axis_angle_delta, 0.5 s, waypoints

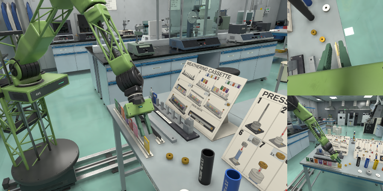R 958 -297 94, 44 -48 -76, -74 -67 0, 21. Base. Camera 1138 -853 519, -29 87 -40, 95 30 -4

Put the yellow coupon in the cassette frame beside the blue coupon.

position: 0.0 0.0 -3.6
base: 0.0 0.0 0.0
